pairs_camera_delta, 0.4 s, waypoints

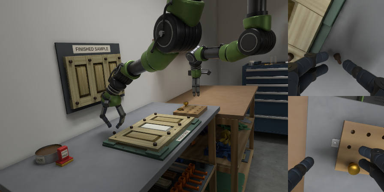R 317 -23 1164, 8 98 19, -32 20 -93, 73, tips 0 -46 145, 12 45 147, -12 45 147. L -136 128 876, 7 98 20, -98 4 18, 23, tips 0 20 145, 12 -20 146, -12 -20 146. Base. Camera 320, -9 -98 -19

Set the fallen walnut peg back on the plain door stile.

R: grip=+1 thumb thumb_x=+0 thumb_y=+0 thumb_z=+0 index index_x=+0 index_y=+0 index_z=+0 middle middle_x=+0 middle_y=+0 middle_z=+0 | L: position x=+0 y=+2 z=+1 grip=+1 thumb thumb_x=+0 thumb_y=+2 thumb_z=+1 index index_x=+0 index_y=+0 index_z=+0 middle middle_x=+0 middle_y=+1 middle_z=+0 | base forward=+0 left=+0 turn_left=+0.0
